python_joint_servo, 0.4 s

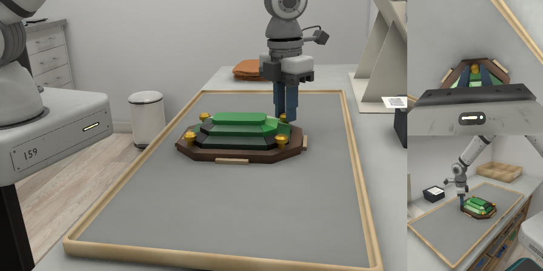R joints -32 41 98 0 41 -29, 535 302 59, 0 0 -100, 88 -47 0, 23. Torso joints 506. Camera 832 -497 340, -50 79 -35, 86 51 -7
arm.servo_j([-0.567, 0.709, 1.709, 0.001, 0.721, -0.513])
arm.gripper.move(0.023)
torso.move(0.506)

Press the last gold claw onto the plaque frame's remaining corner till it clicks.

arm.servo_j([-0.566, 0.726, 1.706, 0.001, 0.708, -0.514])
arm.gripper.move(0.000)
